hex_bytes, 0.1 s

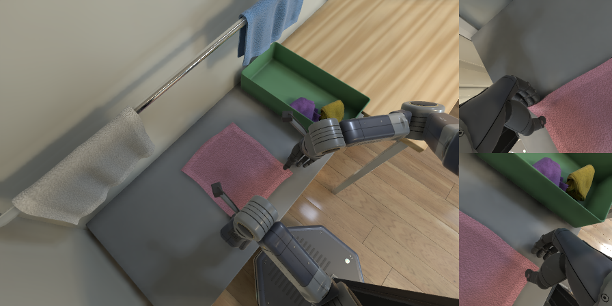R 170 738 283, -41 86 -29, 54 49 69, 33, tips 15 23 124, 21 71 125, 4 71 125, -13 71 122, -28 73 109. L 11 737 109, 26 86 44, 63 -49 60, 32, tips 15 -24 124, 21 -70 125, 4 -71 125, -12 -71 122, -28 -73 109. Camera 775, -2 92 40, 100 3 0

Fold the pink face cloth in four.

81E8097BE7DC8057F39667FF7E680080081680080081D80180081D8007FF81C80081D7FA7C08258048089727FF81B8008007ED8008007ED8008007EA8008007E5800
